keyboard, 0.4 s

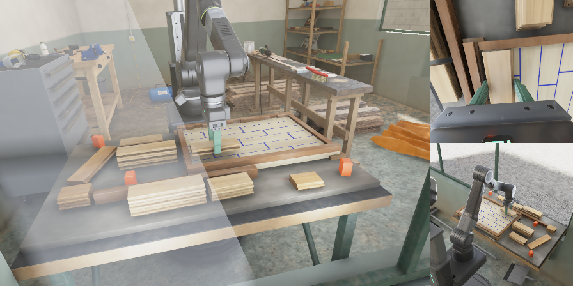R -17 354 722, 0 100 0, -21 0 98, 55. Base. Camera 1226, -2 43 90, 100 5 0

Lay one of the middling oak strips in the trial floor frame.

> a1 f23 x10
